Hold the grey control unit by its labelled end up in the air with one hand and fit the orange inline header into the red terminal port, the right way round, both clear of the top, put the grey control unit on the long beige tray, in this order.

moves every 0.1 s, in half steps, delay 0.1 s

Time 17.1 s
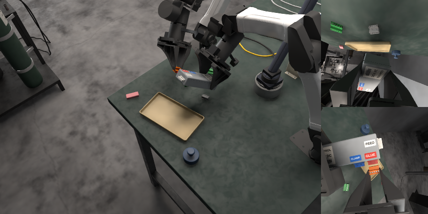C553 R498676420469566432428437471025 L522692417434558453556497417057

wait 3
R500496497
R502494496499500498500
R502494493
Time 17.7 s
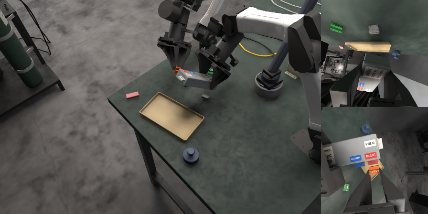C553 R498676420469567432428437471025 L522692417434558453556497417057

R504492489497500500500
R508488487494498499500 L490486510502502509500
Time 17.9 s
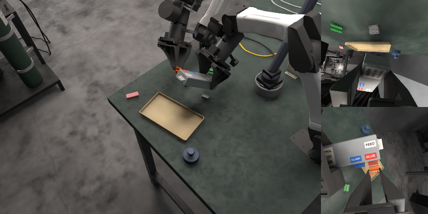C553 R498676420469567432428437471025 L522692417434558453556497417057

R511482484493494500500 L489486518503504510500
R510484487493494500500 L486486518503504510500
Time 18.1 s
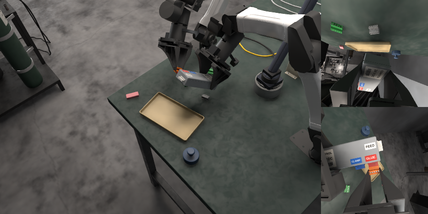C553 R499676419469566432427437472025 L522692417434558453555497417057

R509484488
L488486517
hold
